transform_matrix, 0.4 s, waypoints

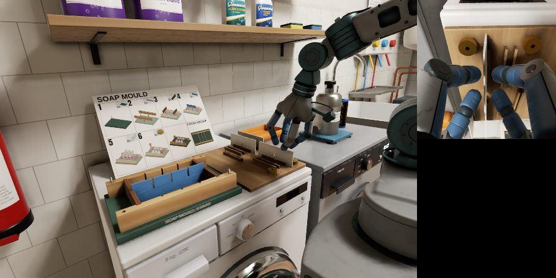R 389 -117 91, 31 2 -95, 72 65 25, 27, tips 0 -23 157, 23 0 157, 0 23 158, -23 0 157. Base. Camera 7 466 327, 76 -57 -30, -61 -79 -7
matrix: -0.619 0.723 0.306 0.389 0.764 0.645 0.021 -0.117 -0.183 0.247 -0.952 0.091; gripper: 0.027; thumb: 0.000 -0.023 0.157; index: 0.023 0.000 0.157; middle: 0.000 0.023 0.158; ring: -0.023 0.000 0.157
base: 0.000 0.000 0.000

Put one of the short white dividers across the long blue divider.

matrix: -0.619 0.724 0.304 0.390 0.771 0.634 0.061 -0.118 -0.149 0.272 -0.951 0.064; index: 0.024 0.000 0.157; ring: -0.024 0.000 0.157
